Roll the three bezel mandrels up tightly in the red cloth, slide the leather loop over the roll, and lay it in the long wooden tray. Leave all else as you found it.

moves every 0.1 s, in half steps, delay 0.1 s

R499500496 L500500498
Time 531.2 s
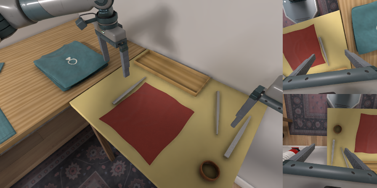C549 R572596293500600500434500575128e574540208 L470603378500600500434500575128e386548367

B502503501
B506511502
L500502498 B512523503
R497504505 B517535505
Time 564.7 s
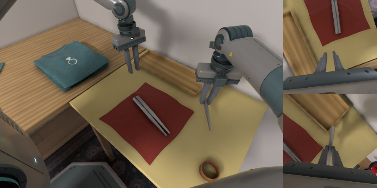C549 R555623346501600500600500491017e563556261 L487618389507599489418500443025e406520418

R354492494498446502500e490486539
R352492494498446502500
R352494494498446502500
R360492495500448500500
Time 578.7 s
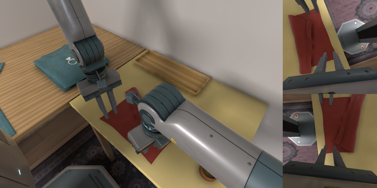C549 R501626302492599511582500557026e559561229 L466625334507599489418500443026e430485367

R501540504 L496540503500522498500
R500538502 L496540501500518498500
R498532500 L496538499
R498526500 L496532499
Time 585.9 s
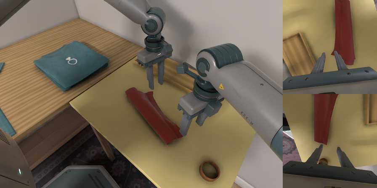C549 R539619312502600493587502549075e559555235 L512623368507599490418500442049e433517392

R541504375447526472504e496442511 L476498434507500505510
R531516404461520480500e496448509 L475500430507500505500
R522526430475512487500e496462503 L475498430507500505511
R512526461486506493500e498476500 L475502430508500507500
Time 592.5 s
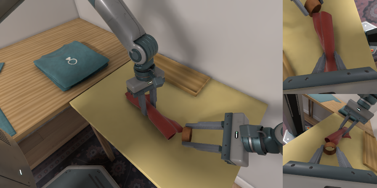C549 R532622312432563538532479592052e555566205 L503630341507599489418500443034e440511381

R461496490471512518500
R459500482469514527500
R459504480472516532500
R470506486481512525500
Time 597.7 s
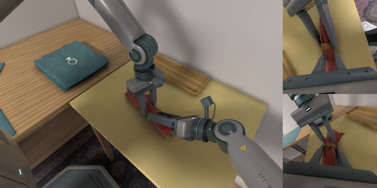C549 R508626334437550559578543546052e557568213 L503630341507599489418500443034e440510381

R498498500542488438500
R498498498539490443500
R496496499528492459500 L496500501
R496498499e500484492 L496508499500500500522
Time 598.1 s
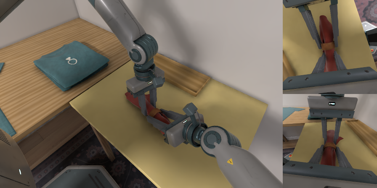C549 R508626334450554567582506556052e557565209 L503630341507599489418500443034e440511381

hold
hold
hold
L495500503
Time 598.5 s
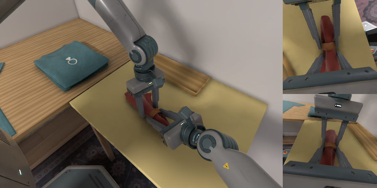C549 R508626334452555569582500557052e557563209 L503631341507599489418499443056e441511381

L482494520
L470488541
L460496553e457490540
L457508556e459496539
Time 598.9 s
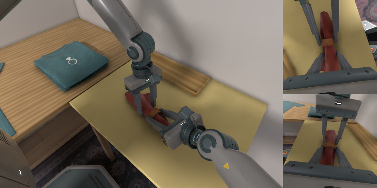C549 R508626334452555569582500557052e557563209 L500630345507599489418499443056e438510383

L462524551e469506535
L468532541500500500470e478514529
L479526527
L488514513
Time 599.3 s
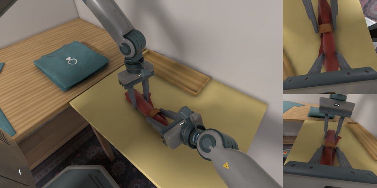C549 R508626334452555569582500557052e557563209 L494633353507599488418499442037e432511389

R496498499 L493506506
hold
hold
R499472504 L497478505
R500448510502496502500 L498454511502494502500
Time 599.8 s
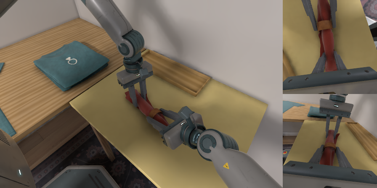C549 R508626334452555569582500557052e557563209 L494634354508599488418500443034e431511390

R505438525502494502500 L503442524502492502500
R508452539502492502500 L506448538502490502500
R516472564503490504500 L511466561502488502500
R520490586505488505500 L515480583505488503500
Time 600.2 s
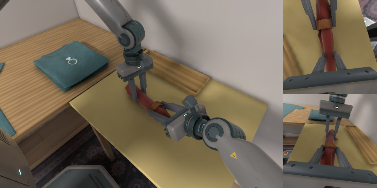C549 R510617339449554567580500560052e558562213 L494625359507599490420499440034e426508392

R526500605505486505500 L519492598505486503500e486516521
R528502615507486505500 L521496608507484503500e490524522
R529502619507486503500 L519496610507484503500e487540533
R527502619505486503500 L520496612507484503500e487550535
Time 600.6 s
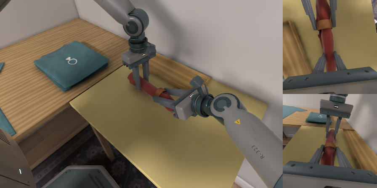C549 R514617354443551565575501566052e559567227 L497624374505600492424499435034e424511395

R527504619505486503500 L518496613505484503500e487560537
R529504619505486505500 L520498612505484503500e496556528
R534506611505488505500 L526502605505486503500
R537508600505492503500 L534504595504488501500e520558510
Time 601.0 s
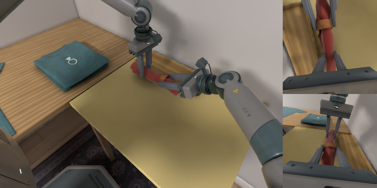C549 R520617375436548560569500572052e557574250 L501624393503600495430499428034e422520402

R544512585 L541508579504492501500e531566504
R547516570 L545514570e540566494
R547520560 L547518560
R543522550 L544520552
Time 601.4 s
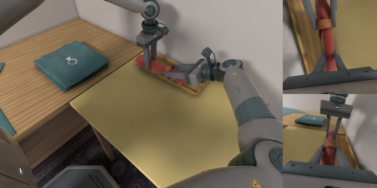C549 R528619391433546559566500575052e551578269 L508625408502600496434499425034e426531403

R533524538 L535522540
R524526528 L525526530
R519528521 L519526523
R516526517 L516524519
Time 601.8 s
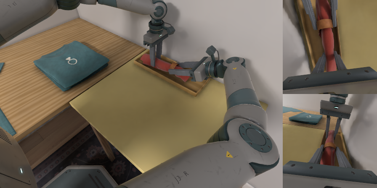C549 R535623399433546559566500575052e545580282 L515630416502600496434499425034e432540401

R508520511 L509516512
L503508505
hold
hold
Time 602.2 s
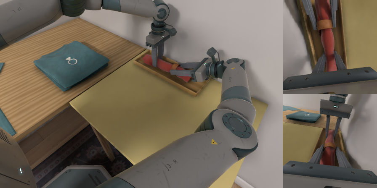C549 R537627402434546559566500575052e540582288 L517632419502600497434499425034e435544399

L498498498500500500500
hold
hold
hold
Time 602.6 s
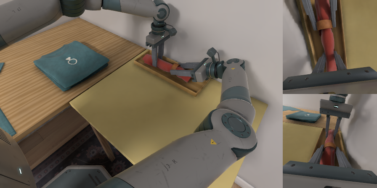C549 R537627402434545559566500575052e540582288 L517632419502600497433499425034e436544399

L498498498500500500500
hold
hold
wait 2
R497502496500500498518 L498502498500500500524
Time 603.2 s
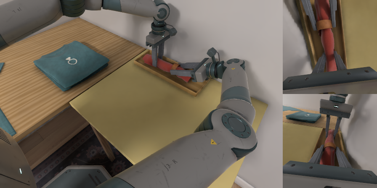C549 R537627402433545559566500575052e540582288 L517632419502600497433499426034e436544399

hold
hold
hold
R501490496 L498490498502498498500
